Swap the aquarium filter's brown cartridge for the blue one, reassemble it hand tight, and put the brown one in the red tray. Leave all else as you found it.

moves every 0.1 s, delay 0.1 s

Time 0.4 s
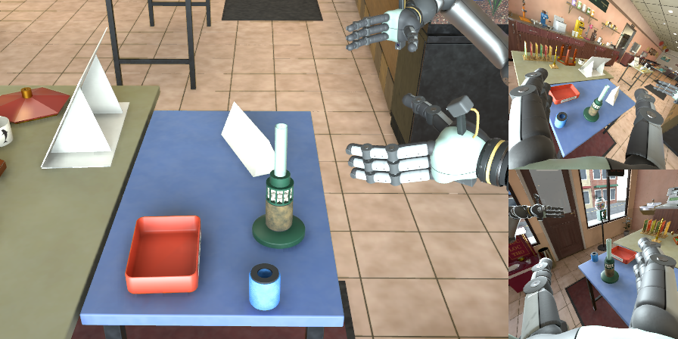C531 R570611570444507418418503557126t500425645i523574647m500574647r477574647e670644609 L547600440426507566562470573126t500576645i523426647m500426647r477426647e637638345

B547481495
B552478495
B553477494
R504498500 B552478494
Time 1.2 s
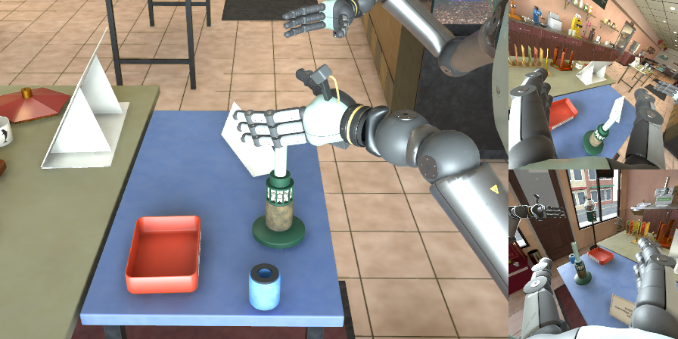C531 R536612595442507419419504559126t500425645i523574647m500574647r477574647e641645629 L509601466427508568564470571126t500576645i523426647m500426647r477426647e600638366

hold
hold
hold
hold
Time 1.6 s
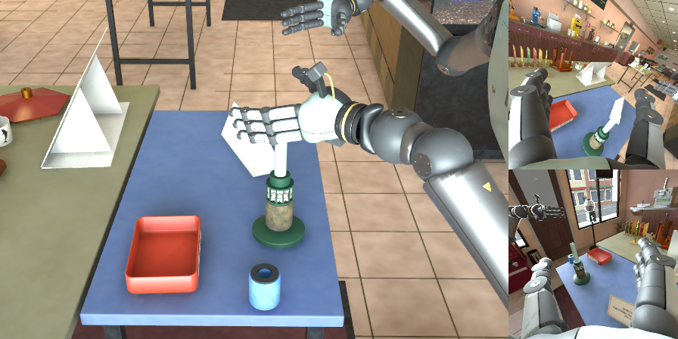C531 R536611595441507419419504559126t500425645i523574647m500574647r477574647e638645631 L509601466428507569564470571126t500576645i523426647m500426647r477426647e597638368

hold
hold
hold
hold
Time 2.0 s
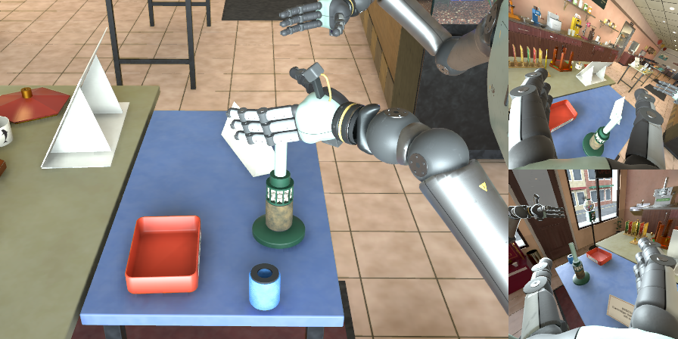C531 R535612596441507419419504559126t500425645i523574647m500574647r477574647e638644631 L507601467428508569564470571126t500576645i523426647m500426647r477426647e597638368

hold
R501500498 L501500500
R500506494501500500500t500503500i500496500m500496500r500496500e505500500 L501501504498501498500t500496500i500504500m500504500r500504500
R499513487502500500500t500507500i500493500m500493500r500493500e511500500 L502502507495502496500t500493500i500508500m500508500r500508500
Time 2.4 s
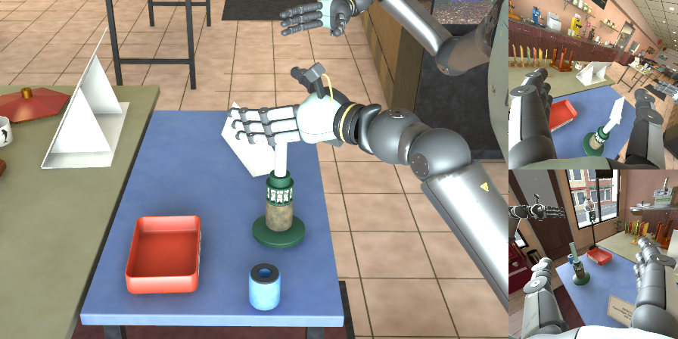C531 R535613595441507419419504559126t500425645i523573647m500573647r477573647e639645631 L508601468428509569564470571126t500575645i523427647m500427647r477427647e596637368

R499523477503501501500t500510500i500490500m500490500r500490500e511508495 L502505512492503494500t500490500i500510500m500510500r500510500
R499530471504501501500t500511500i500490500m500490500r500490500e507516490 L503508515490503492500t500489500i500510500m500510500r500510500
R498532468505500501500t500509500i500490500m500490500r500490500 L502509515489503491500t500490500i500510500m500510500r500510500e466474506
R497531469505500501500t500507499i500491499m500491499r500491499 L502508515489504490500t500492500i500511500m500511500r500511500e459486517
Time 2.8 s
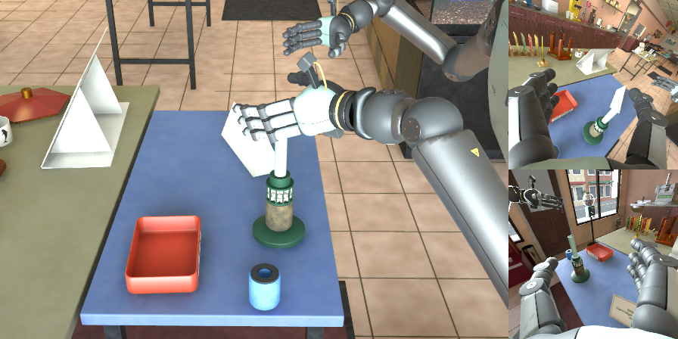C531 R533624584441511420420499560106t500437646i523560647m500560647r477560647e642650628 L508605473433526569564473572106t500563645i523440647m500440647r477440647e585625367

R497535467505501500500t500506499i500496499m500496499r500496499 L503508518489504490500t500494500i500511500m500511500r500511500e454488525
R497537465505501500500t500503500i500501500m500501500r500501500 L503508520487504490500t500494500i500511500m500511500r500511500e453482526
R498538463505501501500t500505502i500495501m500495501r500495501 L504508521486505490500t500494500i500511500m500511500r500511500e455473528
R498538463505501501500t500497500i500498500m500498500r500498500 L504508521486505489500t500493499i500511500m500511500r500511500e458468530
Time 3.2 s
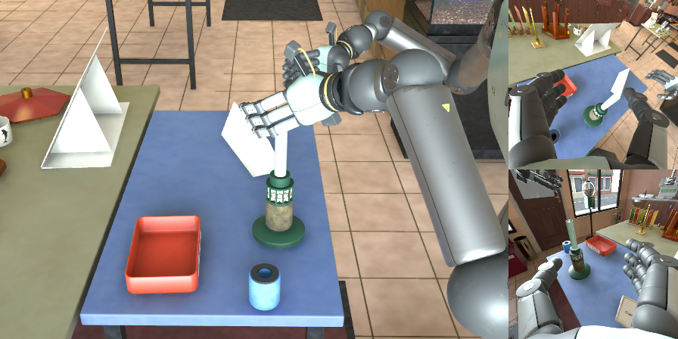C531 R531641568440517422420494560097t500442646i523556647m500556647r477556647e644657621 L509610482443549566565477572086t500556646i523453647m500453647r477453647e566617378

R498538463506501501500t500501499i500498500m500498500r500498500 L504508520486504490500t500492499i500511500m500511500r500511500e465464528
R497539462506501500500t500503499i500499500m500499500r500499500 L504507521485504490500t500491500i500505500m500505500r500505500e470458526
R497539462506501500500t500514500i500494500m500494500r500494500e497510490 L504507521485504490500t500490500i500505500m500505500r500505500e477451524
R498538464505501501500t500502500i500501500m500501500r500501500e498516479 L504508520486504490500t500489500e483450524
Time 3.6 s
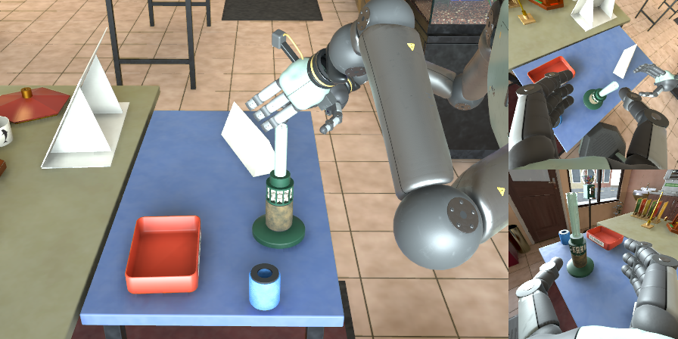C531 R529658552439523424421489561090t500445645i523552647m500552647r477552647e644664615 L511615491456570556566482573069t500548645i523461647m500461647r477461647e553599389

R498538464505501501500 L504507519486504490500t500495500i500501500m500501500r500501500e486450526
R498539462506501500500 L504508519485504490500t500494499i500506499m500506499r500506499e487452531
R497537464506500500500 L504508519485504491500t500499500i500501500m500501500r500501500e489455537
R498534468505500501500 L503508520486504491500t500496500e491460540
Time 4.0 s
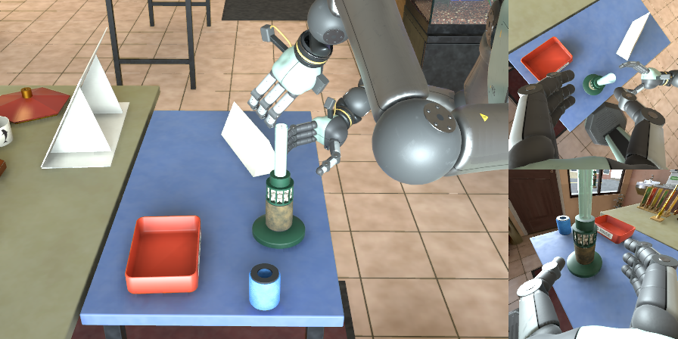C531 R528675536438528427422483560092t500445645i523554647m500554647r477554647e644672603 L512619499471586541568489572057t500541645i523466646m500466646r477466646e548578402

R499527474504501501500 L504508520486504491500t500492499i500502500m500502500r500502500e494461544
R500517483503501500500 L505508520485503491500t500497500i500499500m500499500r500499500e496463548
R500508491 L505508519485503491500e499466552
L504508519486503491500e503469555
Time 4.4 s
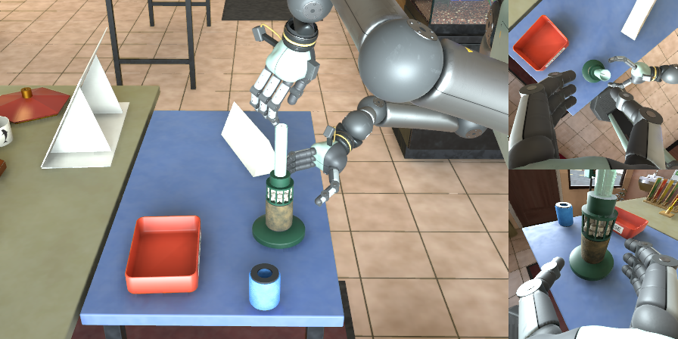C531 R527684528437531429422480560092t500445645i523554647m500554647r477554647e644676598 L514622506484596524571494571053t500536645i523465647m500465647r477465647e546565417

L504507518487503491500e506474556
L504506517487503492500e509477557
L504505513490502494500e509484547
L503503508493501497500e508491533
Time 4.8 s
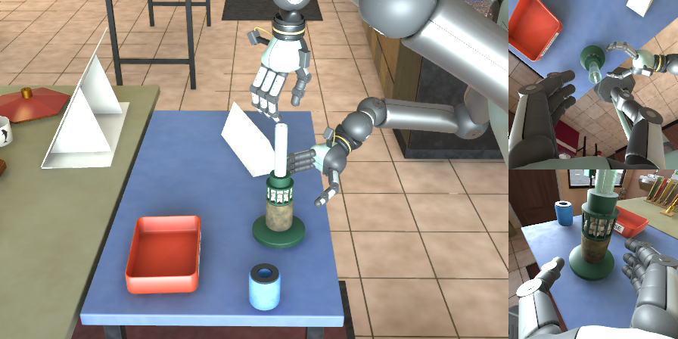C531 R527684528437531429422480560092t500445645i523554647m500554647r477554647e644676597 L515626514499600503573499568055t500537645i523464647m500464647r477464647e550551445

L502501503497500499500e504496519
R501499498 L501500499499500499500
hold
hold
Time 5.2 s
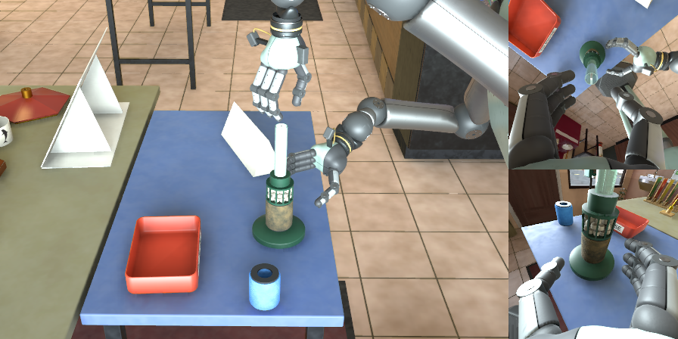C531 R527684528437531429422480560092t500445645i523554647m500554647r477554647e644676597 L515627515500600500573500568055t500537645i523464647m500464647r477464647e551550450

hold
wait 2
R501499499 L502499498
hold
hold
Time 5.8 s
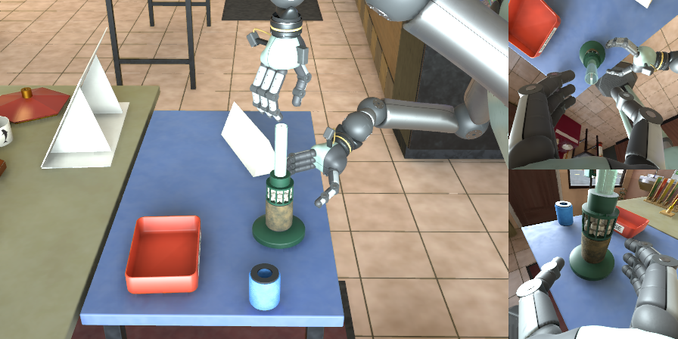C531 R527684528437531429422480560092t500445645i523554647m500554647r477554647e644676597 L516627515500600500573500568055t500537645i523464647m500464647r477464647e551550450

R501499499
hold
L501499499500502500500t500498500i500502500m500502500r500502500
R501499499 L500499499500514501500t500497500i500501500m500501500r500501500e508489503
R500500498t500501500i500499500m500499500r500499500 L499499499500526501500t500492499i500504500m500504500r500504500e516479505
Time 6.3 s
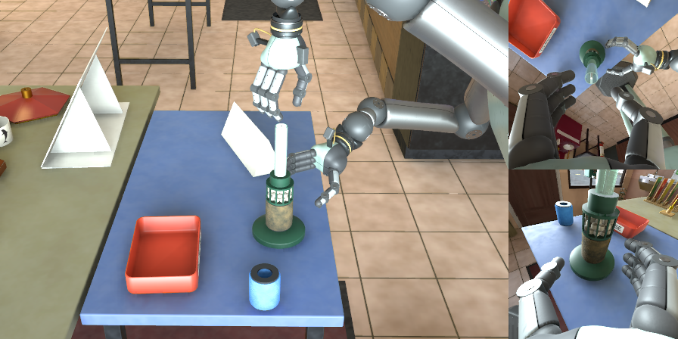C531 R527684528437531429422480560092t500445645i523554647m500554647r477554647e644676597 L516627515500600500576500565054t500537645i523465647m500465647r477465647e551550450

R495504494t500504500i500496500m500496500r500496500 L500499498500532500500t500499500i500501500m500501500r500501500e518478507
R488509489 L500500498500531500500t500494499i500504499m500504499r500504499
R482511484i500495500m500495500r500495500 L499506498500519500500t500502500i500501500m500501500r500501500
R480513479t500502500 L498513498
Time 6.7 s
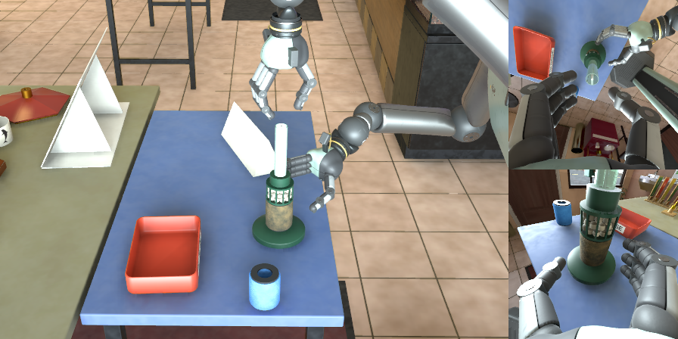C531 R523687525437531429422480560086t500447645i523551647m500551647r477551647e641677595 L515627515500600500596500527047t500532644i523468646m500468646r477468646e558542452

R483516481t500501500i500499500m500499500r500499500 L499520498i500499500m500499500r500499500
R490517486t500510500i500495500m500495500r500495500 L500524499i500499500m500499500r500499500
R496514492t500501500i500499500m500499500r500499500 L502525499
R499510497t500503500i500498500m500498500r500498500 L502524500t500499500i500502500m500502500r500502500
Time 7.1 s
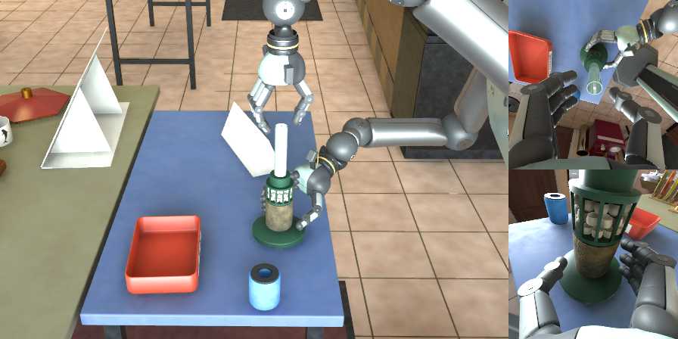C531 R516695518437531429422480560077t500452645i523547647m500547647r477547647e634680588 L514638515501600500597500525049t500534645i523467646m500467646r477467646e554547451

R501508500t500497500i500502500m500502500r500502500 L501518499i500501500m500501500r500501500
R501507500 L501513499t500493499i500504500m500504500r500504500
R502506500 L501506499t500499500i500501500m500501500r500501500
Rt500498499 Lt500499500
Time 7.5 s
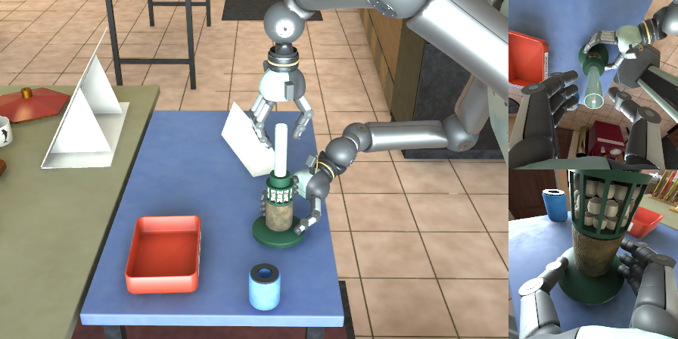C531 R516696518437530429423480560079t500452645i523548647m500548647r477548647e635680587 L515644515500600500597500525044t500531644i523470646m500470646r477470646e551550451

R501506500t500497499 Lt500491498i500505499m500505499r500505499
Rr500501500 Lt500500501i500501500m500501500r500501500
Rt500496500 Lt500496500i500503500m500503500r500503500
Rt500496500 Lt500503502i500499501m500499501r500499501
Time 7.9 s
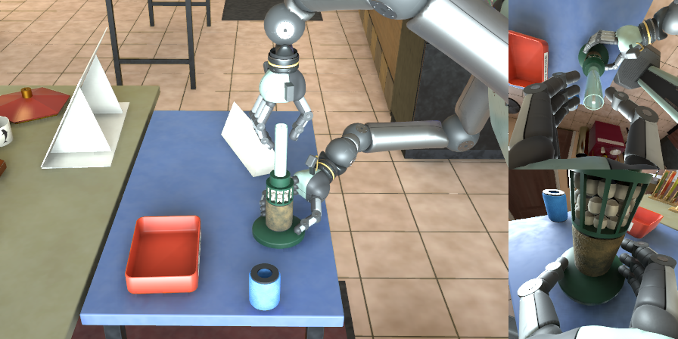C531 R516696518437530429423480560080t500451645i523549647m500549647r477548647e635680587 L515644515500600500597500525039t500529644i523472646m500472646r477472646e551550451

L499499500t500502500
Rt500496500 Lt500502500i500499500m500499500r500499500
hold
Rt500495500 Lt500501500
Rr500502500
hold
L502499500
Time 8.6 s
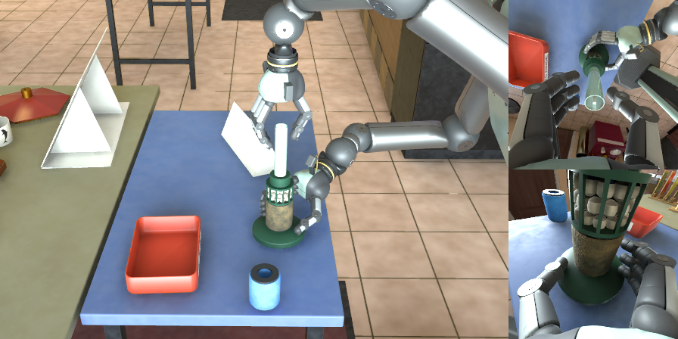C531 R516696518437530429423480560081t500451645i523549647m500549647r477548646e635680587 L514644515500600500597500525042t500530645i523471646m500471646r477471646e551550451

R502508500t500495500 L504499500t500495500i500502500m500502500r500502500
R502509500 L504499500t500499500i500501500m500501500r500501500
Rr500503500 Lt500496500i500504500m500504500r500504500
Lt500494500i500507500m500507500r500507500
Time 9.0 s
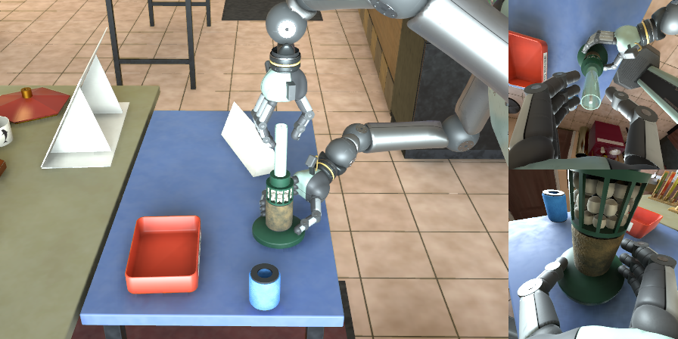C531 R516696518437529428423480560081t500451645i523549647m500549647r477548646e635680587 L516643515500600500597500525038t500528645i523472646m500472646r477472646e551550451

Rt500494500 Lt500491500i500510500m500510500r500510500
Lt500489500i500512500m500512500r500512500
Lt500497500i500501500m500501500r500501500
Lt500491496i500503498m500505498r500503498
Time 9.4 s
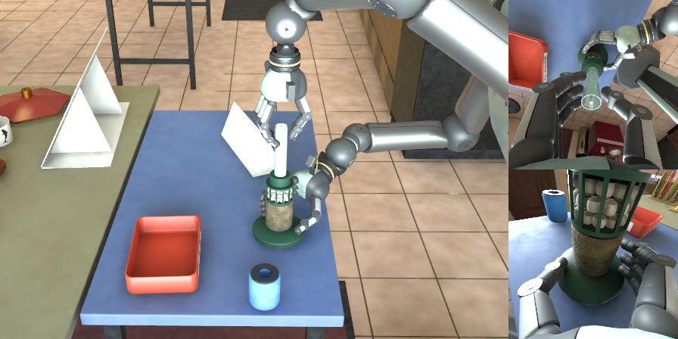C531 R516696518437529428423480560081t500450645i523549647m500549647r477548646e635680587 L515643515500600500597500525024t500520645i523482647m500479647r477482647e551550451

Lt500483491i500506496m500510495r500506496
Lt500479489i500509496m500514495r500509496
Lt500482491m500514495
L499499499500488500500t500481491i500507498m500519494r500507498
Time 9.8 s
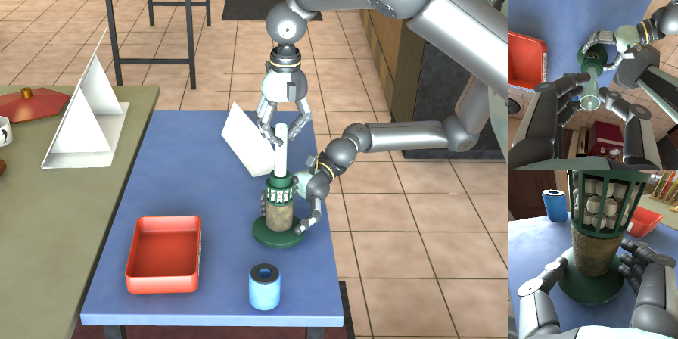C531 R516696518437529428423480560081t500450645i523549647m500549647r477548646e635680587 L516644515500600500597500525020t500515642i523489643m500477646r477489643e551550451

Rt500494499r500503501 L499499500501466500500i500505499r500505499
Rt500493499 L498499500501450500500m500520494
L498499500501444499500t500482492i500502500m500521494r500502500e494510500
Rr500504500 L498499499500444499500t500484494i500500501m500520494r500500501e498503502
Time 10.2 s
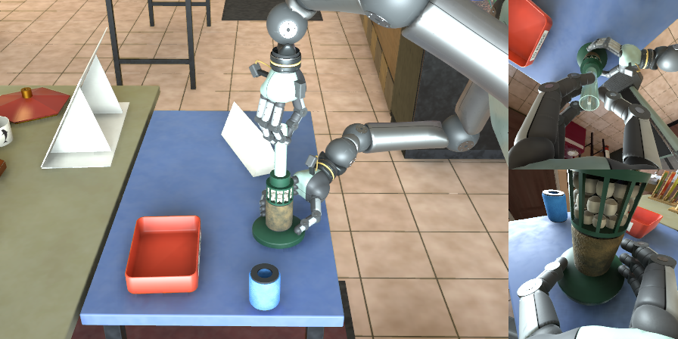C531 R516696518436529429423480560081t500450645i523549647m500549647r477548647e635680587 L515644516500600500570500571020t500515642i523494642m500477646r477494642e549553450

L498499498500445500500t500487495i500498501m500518495r500498501e500500501
L499499497501444500500t500489496i500497501m500515496r500497501e501498500
L499499496501445499500t500492497i500496502m500514497r500496502
L499499496501445499500t500494498i500496502m500512497r500496502e499501499
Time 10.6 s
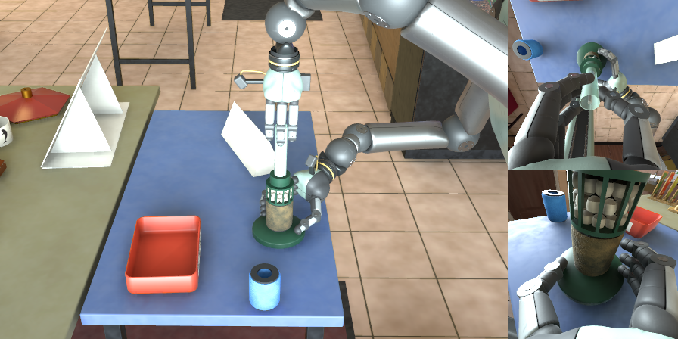C531 R516696518436529429423480561082t500450645i523549647m500549647r477548647e635680587 L514643516500600500485500599021t500516644i523491643m500477647r477491643e549554450

L500500497500444499500t500494498i500496502r500496502e499501500
L501500498500446500500t500495498i500497501m500510497r500497501e500500501
Rr500505500 L501500498501445500500t500496499i500497501m500509498r500497501e500501500
Rt500494500 L501500498501445500500e500501500
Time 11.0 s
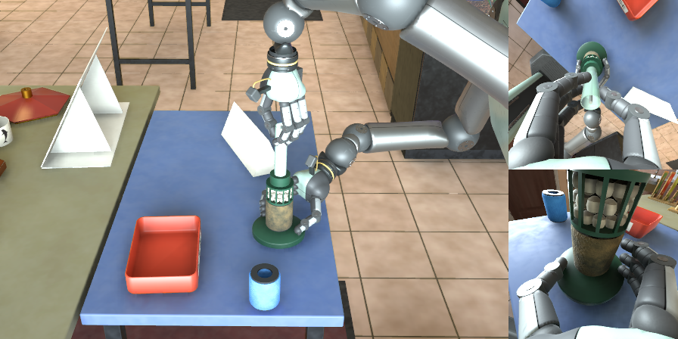C531 R516696518436529429423480560082t500450645i523549647m500549647r477548647e635680587 L514643515500600500424500564021t500517644i523488645m500478647r477488645e549553450

L501500499501445499500t500496499m500510498e500500501
Rr500505499 L501500499500445499500e499501501
L501500500500445500500i500499500m500509497r500499500e500500502
L501500500500446500500e500500501
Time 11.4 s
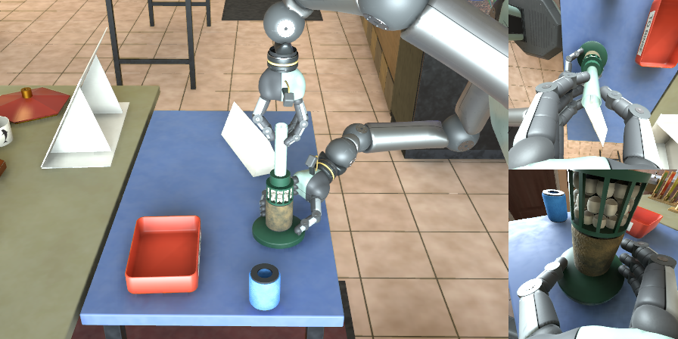C531 R516696518437529428423480560081t500450645i523549647m500549647r477549646e635680587 L514643515500600500403500476022t500518645i523486645m500479647r477486645e549553450

L501500500501446500500t500496498m500508497e499502500
L500500500501446500500m500507498e500500500
L500500500501444499500t500494498e500501501
L500500500501445499500t500492498i500501500m500509498r500501500e500500501
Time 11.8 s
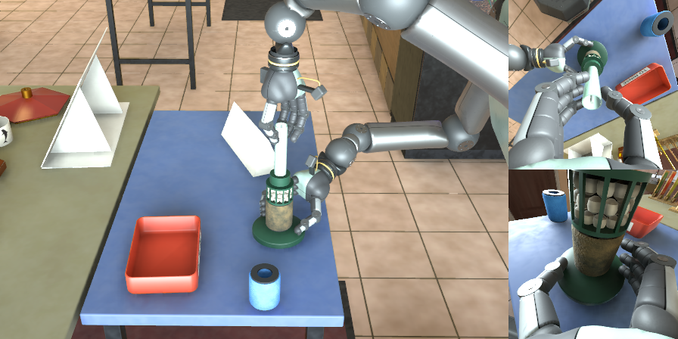C531 R516696518437529428423480560081t500450645i523549647m500549647r477549646e634680587 L514643514500600500443499418022t500519644i523486645m500479647r477486645e549553450

Rt500493500 L500500500501446500500t500490496i500502499m500510497r500502499e500500501
L500500500500446500500e499502501
Rt500492500r500504501 L500500500501445500500t500490497i500502500r500502500e500500501
L500500501501445500500t500491497i500501500m500511497r500501500e500500500
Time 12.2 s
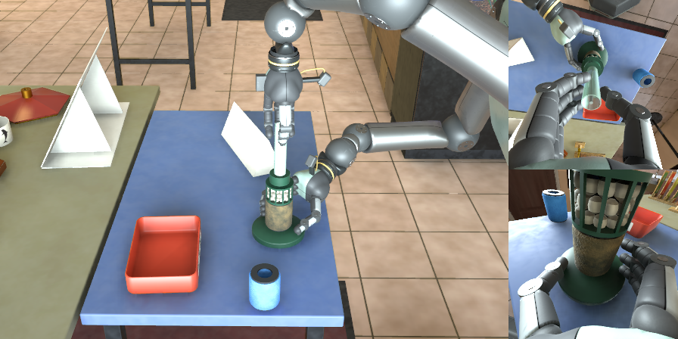C531 R516696518437529428423480560081t500451645i523549647m500549647r477549646e634680587 L515643514500600500531500405021t500517644i523487645m500479647r477487645e549553450

Rt500492499 L500499501501444500500e500500501
L500499500501446500500t500492497m500510497
Rt500491499 L500499500500445500500t500493498e495509499
Rr500503500 L500500500500452500500t500494498i500499500m500509497r500499500e497505501
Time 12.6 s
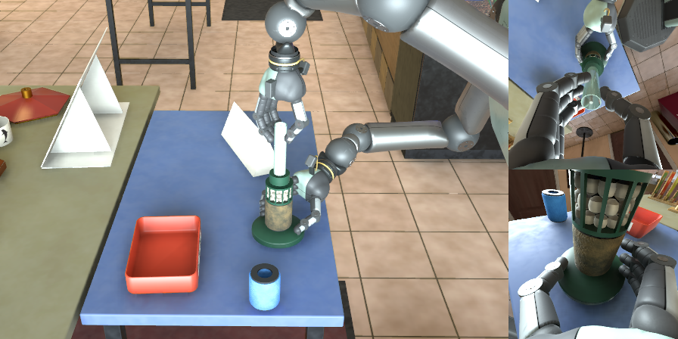C531 R516696518436529429423480560081t500451645i523549647m500549647r477549647e635680587 L515643515500600500591500459021t500518644i523488645m500479647r477488645e548555449

L500500500500465500500e501499502
Rt500491499 L500500499500479500500m500509498
L500500499500492500500t500497499i500498501m500507498r500498501
Rr500503499 Lt500499500i500497501m500506498r500497501
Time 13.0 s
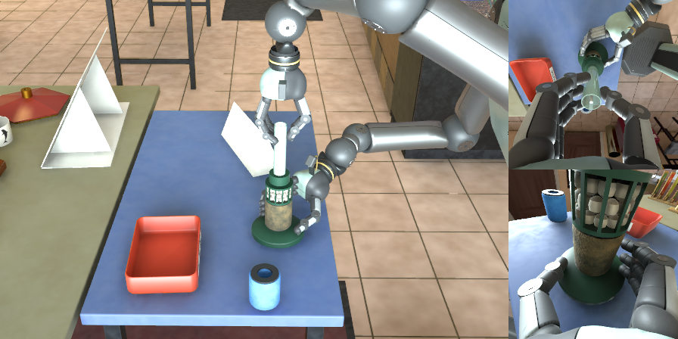C531 R516696518436529429423480560081t500450645i523549647m500549647r477549647e635680587 L515643515500600500600500493021t500518644i523487645m500479647r477487645e548555450

Rt500491499
hold
Rr500503500 Lt500497499m500506499
Lm500504499
L500501499500501500500t500499500m500501500
L500501499500503500500t500501500m500500499
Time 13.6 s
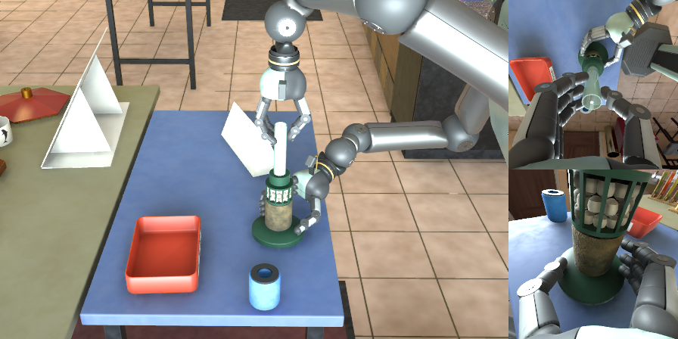C531 R516696518437529428423480560081t500450645i523549647m500549647r477549646e634680587 L515643515500600500600500493022t500519645i523484646m500479647r477484646e548555450

Lm500499500
L500501499500504500500t500501500i500499500m500499500r500499500
L499501499500520500500t500502500i500498500m500499500r500498500
Rr500503500 L499500500500539500500t500504500i500496500m500497500r500496500e506491504
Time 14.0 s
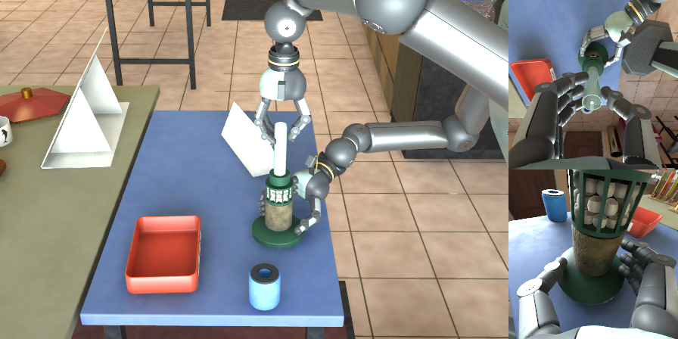C531 R516696518436529428423480560082t500449645i523549647m500549647r477549646e634680587 L515643515500600500599500485024t500520645i523484646m500478647r477484646e548554450

L499500500500549500500t500506500i500493500m500496500r500493500
L500500499500552500500t500506500m500497500
L501500499500552500500i500495501m500499500r500495501e509488505
L500499499500552501500t500502500
